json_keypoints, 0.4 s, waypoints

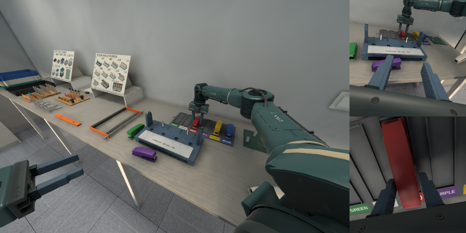R 565 -467 905, -2 3 -100, -84 -54 0, 40. L 389 91 1072, 25 -95 -18, -97 -26 1, 48. Base. Camera 107 -44 1341, 72 -41 -55, -49 -87 0
{"right": {"points": [566.9, -470.1, 1024.9, 589.8, -450.6, 905.0, 539.8, -483.0, 905.0]}, "left": {"points": [358.6, 204.8, 1092.9, 356.5, 81.9, 1072.1, 421.8, 99.5, 1071.5]}, "base": [0.0, 0.0, 0.000]}

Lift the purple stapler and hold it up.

{"right": {"points": [567.0, -470.7, 1024.6, 594.1, -448.0, 904.7, 535.5, -486.1, 904.6]}, "left": {"points": [358.6, 204.8, 1093.0, 356.6, 81.9, 1072.2, 421.9, 99.5, 1071.6]}, "base": [-0.2, -0.1, 0.000]}
